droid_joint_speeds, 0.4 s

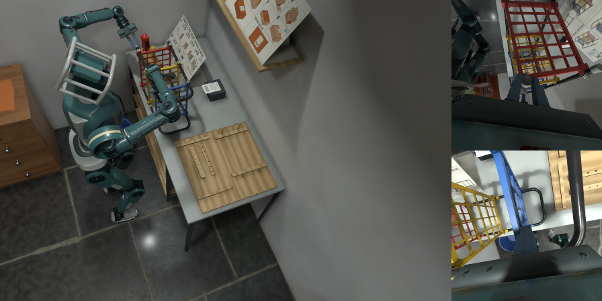R joints 104 -6 -98 88 -91 82 -87, 412 121 311, 26 0 -97, 2 -100 0, 0. L joints 56 100 -66 83 147 -81 56, 360 495 330, 28 -71 -65, 92 1 38, 21. Torso joints 427. Base. Camera 48 -1069 1854, 31 41 -86, 91 -39 14

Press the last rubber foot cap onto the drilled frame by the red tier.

[0.00, -0.01, 0.00, -0.02, 0.00, 0.00, 0.00, 1.00, 0.00, 0.02, 0.00, 0.06, 0.01, 0.04, 0.02, 0.90, 0.000, 0.000, 0.000, 0.000]
